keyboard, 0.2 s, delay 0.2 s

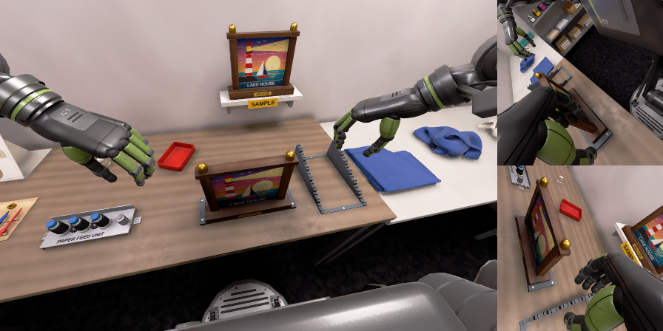R 246 257 292, 0 100 0, -83 0 56, 44, tips 15 18 124, 21 77 126, 4 76 126, -13 77 121, -28 79 109. L -237 251 197, 0 100 0, -100 0 5, 44, tips 15 -17 125, 21 -76 126, 4 -77 125, -13 -77 122, -28 -78 110. Base. Camera 553, 0 74 67, 100 0 0

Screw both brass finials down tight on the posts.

esc
